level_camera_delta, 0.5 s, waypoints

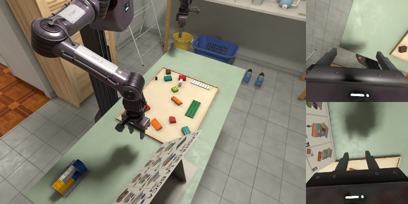R -63 701 452, 0 100 0, -86 0 52, 46. L 203 617 1228, 0 100 0, -22 0 -97, 110. Base. Camera 795, 1 74 68, 100 -1 0

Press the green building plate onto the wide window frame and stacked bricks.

R661508618500499500500 L500500500500500500500 B500500500
